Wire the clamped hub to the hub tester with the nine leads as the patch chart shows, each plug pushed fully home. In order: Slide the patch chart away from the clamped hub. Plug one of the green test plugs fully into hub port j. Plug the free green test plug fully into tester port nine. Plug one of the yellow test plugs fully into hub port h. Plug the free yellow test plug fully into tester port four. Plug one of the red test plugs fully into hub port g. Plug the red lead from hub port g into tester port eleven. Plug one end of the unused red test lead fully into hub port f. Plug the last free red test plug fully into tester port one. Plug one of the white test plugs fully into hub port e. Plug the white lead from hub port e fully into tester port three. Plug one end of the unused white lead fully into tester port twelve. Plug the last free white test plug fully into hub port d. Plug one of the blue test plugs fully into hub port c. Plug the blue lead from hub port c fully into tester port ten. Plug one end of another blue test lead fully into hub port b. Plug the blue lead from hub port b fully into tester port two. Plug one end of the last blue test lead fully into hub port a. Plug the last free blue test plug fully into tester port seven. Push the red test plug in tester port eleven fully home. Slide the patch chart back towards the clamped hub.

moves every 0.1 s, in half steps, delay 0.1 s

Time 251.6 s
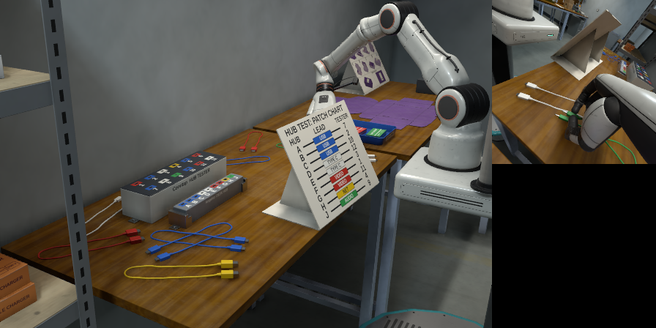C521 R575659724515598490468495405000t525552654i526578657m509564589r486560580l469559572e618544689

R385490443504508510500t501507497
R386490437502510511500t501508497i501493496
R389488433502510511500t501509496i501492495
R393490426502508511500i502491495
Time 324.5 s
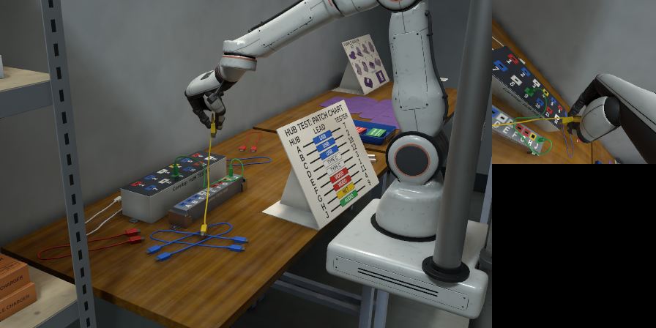C521 R476615624517588545421485559002t514546676i524574677m509564589r486561579l469559573e573513538

R529616529519524492500
R526610524516520492500
R515582512510510493500
R508558504505504497500
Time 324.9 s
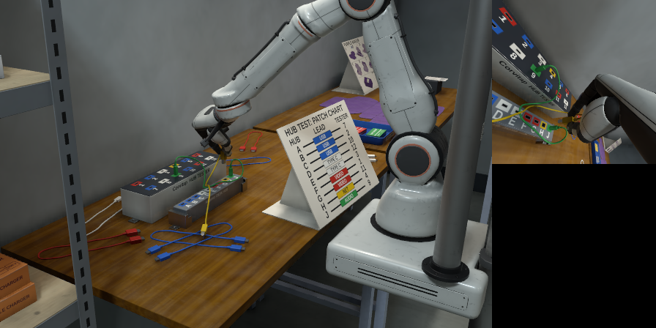C521 R482638630529582549431482570002t514546676i524574677m509564589r486561579l469559573e557519545

R504530499
hold
hold
R503500501
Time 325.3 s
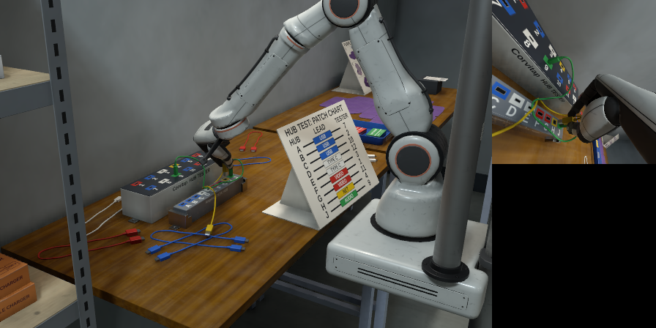C521 R482643630530581551431482570002t514546676i524574677m509564589r486561579l469559573e554521546

hold
hold
Rt508519495
R502498499504500499500
